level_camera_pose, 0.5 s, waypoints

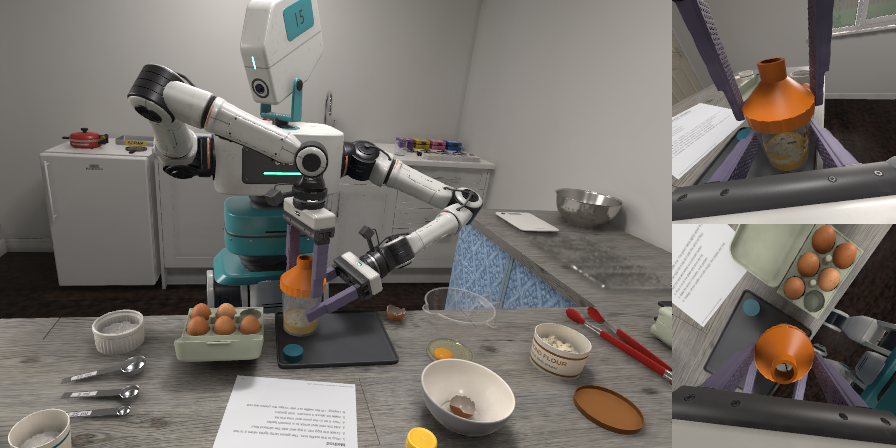R -34 419 806, 0 100 0, -55 -1 83, 94. L -34 476 806, -83 34 -45, -48 0 88, 81. Base. Camera 537, 3 34 94, 100 -8 0
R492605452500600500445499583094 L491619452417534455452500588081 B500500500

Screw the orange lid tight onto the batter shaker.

R492605451499600500445499584112 L491619452418535455452500588064
